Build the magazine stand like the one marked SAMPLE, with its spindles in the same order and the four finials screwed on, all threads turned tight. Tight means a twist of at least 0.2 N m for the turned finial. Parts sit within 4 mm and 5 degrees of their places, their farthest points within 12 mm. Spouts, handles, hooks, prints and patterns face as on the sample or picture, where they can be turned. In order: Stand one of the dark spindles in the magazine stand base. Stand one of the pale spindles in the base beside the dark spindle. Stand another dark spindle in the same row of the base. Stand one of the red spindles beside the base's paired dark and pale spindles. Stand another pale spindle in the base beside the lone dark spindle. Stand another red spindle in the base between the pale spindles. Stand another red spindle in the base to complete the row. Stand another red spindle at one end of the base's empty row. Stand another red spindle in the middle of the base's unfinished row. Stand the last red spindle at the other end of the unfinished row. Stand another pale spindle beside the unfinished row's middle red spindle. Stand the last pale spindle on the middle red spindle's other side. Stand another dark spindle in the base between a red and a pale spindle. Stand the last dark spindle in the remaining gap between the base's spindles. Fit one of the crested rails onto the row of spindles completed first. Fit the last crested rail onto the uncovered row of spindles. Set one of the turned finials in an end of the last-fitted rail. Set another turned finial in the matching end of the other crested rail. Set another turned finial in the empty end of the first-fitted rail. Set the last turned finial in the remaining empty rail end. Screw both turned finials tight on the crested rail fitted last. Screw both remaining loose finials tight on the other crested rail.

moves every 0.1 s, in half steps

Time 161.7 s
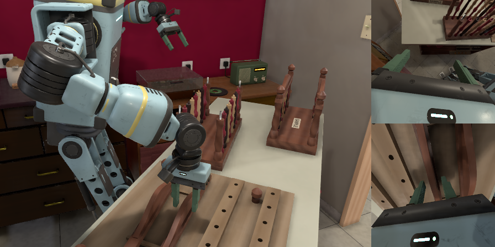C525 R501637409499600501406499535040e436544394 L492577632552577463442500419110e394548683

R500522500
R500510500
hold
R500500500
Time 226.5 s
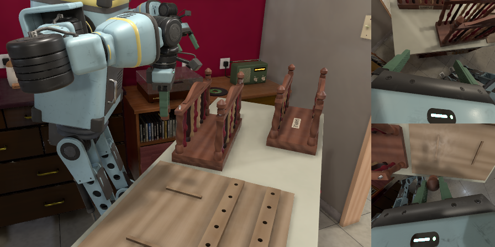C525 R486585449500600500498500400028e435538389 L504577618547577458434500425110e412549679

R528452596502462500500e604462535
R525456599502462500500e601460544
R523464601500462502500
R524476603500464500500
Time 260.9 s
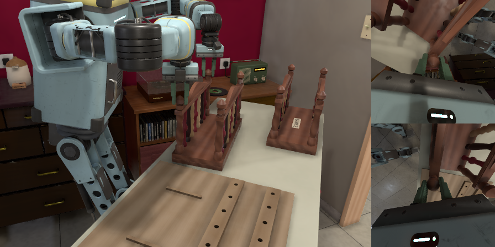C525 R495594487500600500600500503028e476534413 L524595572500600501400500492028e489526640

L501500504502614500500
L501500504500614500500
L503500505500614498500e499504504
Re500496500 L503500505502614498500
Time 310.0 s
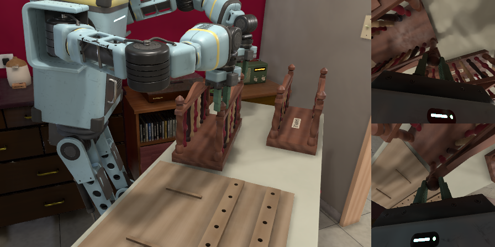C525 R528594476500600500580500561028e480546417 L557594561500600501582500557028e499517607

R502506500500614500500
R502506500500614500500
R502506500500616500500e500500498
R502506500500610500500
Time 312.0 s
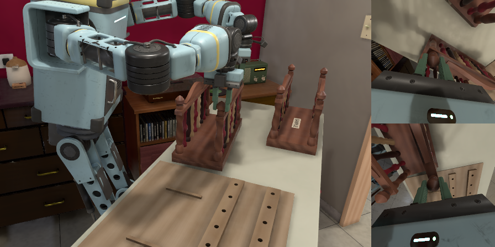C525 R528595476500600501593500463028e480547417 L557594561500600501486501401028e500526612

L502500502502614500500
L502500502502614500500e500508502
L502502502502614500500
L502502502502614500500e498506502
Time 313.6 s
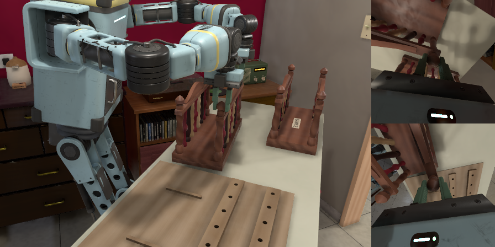C525 R528595476500600501593500463028e480546417 L558594561501600500533499595029e501533613

L498504502500570502500
hold
L501502504502506500500
hold
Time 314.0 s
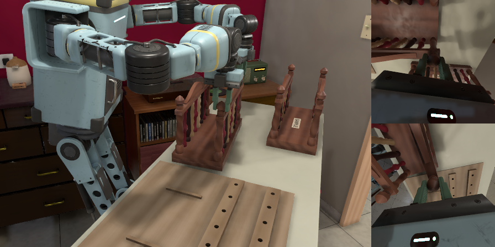C525 R528595476500600501593500463028e480546417 L557594561500600500551500586028e501533613

R502504500498500500512 L501502504500502500512
hold
R500500500500500500500
hold
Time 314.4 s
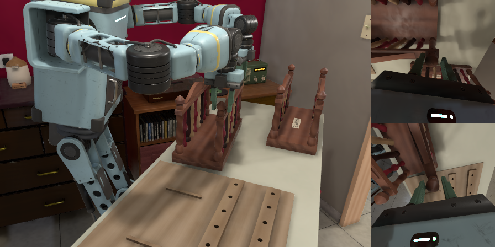C525 R528595476500600500593500463040e480547417 L558595562500600500552500585040e501533614

hold
hold
hold
R500492502 L500492500
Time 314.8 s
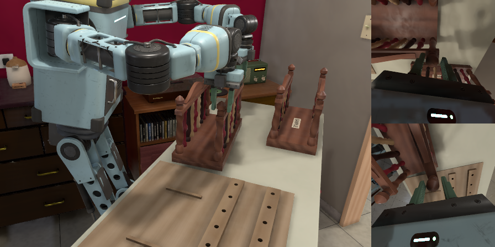C525 R528595476500600500593500463040e480546417 L557595562500600500552500585040e501533614

R498478500 L498480500
R491458498500496500500 L490458502500494500500
R479444496500488500500 L478444505500488500500e492462518
R455434491500478500500 L455434511500478500500
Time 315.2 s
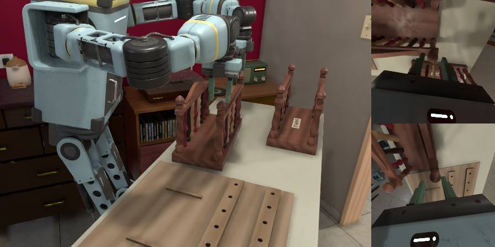C525 R525585476500600500595500468040e479543416 L554585562500600501547499588040e500528616

R429434484500470500540 L431436521500470500540
R414444479500466500540 L415442524500466500540
R410454478500464500540 L409452525500466500540e465464567
R418464480500470502540 L419464523500470502540e467470556
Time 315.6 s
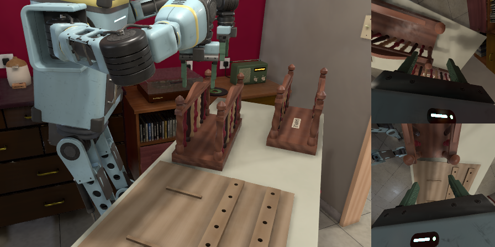C525 R507574471501600500600499493080e471538408 L537573567501600501524499597080e493520630

R434472485500476502537e461476471 L433472520498476502537e473478545
R453484489500486502500e471474479 L454482514498486502500
R472490494e481482488 L471490508500494502500
R487496497500498502500e491492494 L486498503
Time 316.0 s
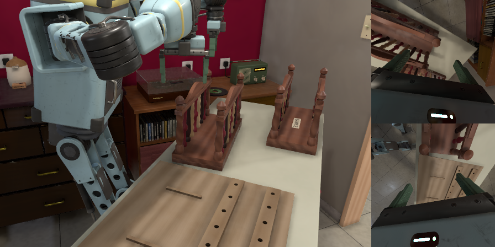C525 R498571469500600500600500501110e464534403 L528570570500600500515499599110e489517637

hold
hold
hold
hold
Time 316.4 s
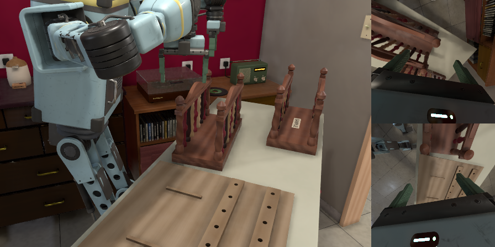C525 R498571469500600501600500502110e464534403 L528570570500600501515499599110e489517637

hold
hold
hold
hold
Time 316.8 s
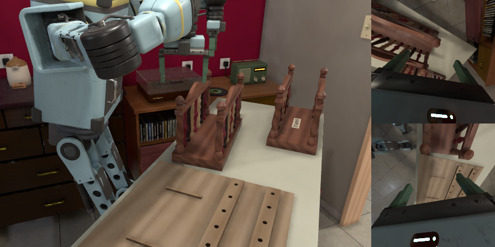C525 R498571469500600500600500502110e464534403 L528570570500600501515499599110e489517637

hold
hold
hold
hold
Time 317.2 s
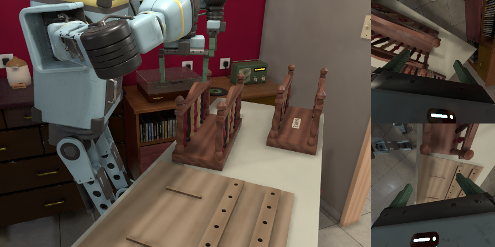C525 R498571469500600500600500502110e464534403 L528570570500600501515499599110e489517637

done
